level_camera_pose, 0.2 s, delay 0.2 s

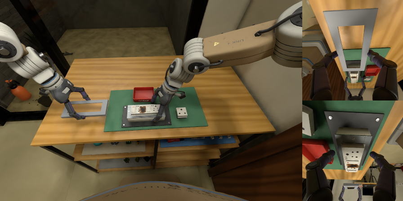R 13 488 324, -37 93 -2, 6 0 -100, 91, tips 0 -54 146, 0 54 147. L -279 446 306, 26 96 2, -6 0 100, 71, tips 0 45 146, 0 -43 147. Base. Camera 1385, 0 79 61, 100 0 0
R503622331463593498506500400091t500500500i500500500 L430612326526596502494500600071t500500500i500500500 B500500500

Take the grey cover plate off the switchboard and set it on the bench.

L419626326526597501494500600057t500460489i500557476
